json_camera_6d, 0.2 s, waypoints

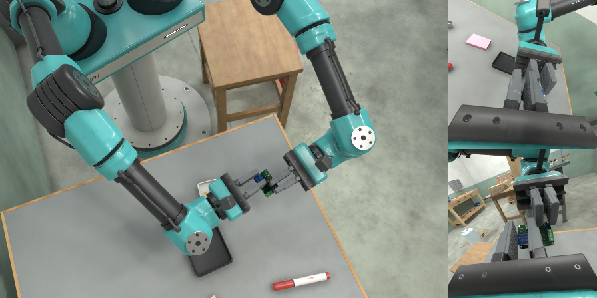R 75 70 1077, 84 -53 14, 55 81 -21, 18. L 119 81 1059, -84 54 -8, -54 -83 16, 8. Camera 1147, -1 -41 -91
{"right": {"position": [0.075, 0.070, 1.077], "rotation": [0.000, -0.249, -0.969, 0.550, 0.809, -0.208], "gripper": 0.018}, "left": {"position": [0.119, 0.081, 1.059], "rotation": [-0.023, -0.175, -0.984, -0.541, -0.826, 0.159], "gripper": 0.008}}

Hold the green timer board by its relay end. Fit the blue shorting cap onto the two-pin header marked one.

{"right": {"position": [0.079, 0.072, 1.080], "rotation": [0.026, -0.257, -0.966, 0.546, 0.813, -0.202], "gripper": 0.000}, "left": {"position": [0.135, 0.079, 1.050], "rotation": [-0.023, -0.175, -0.984, -0.541, -0.826, 0.159], "gripper": 0.009}}
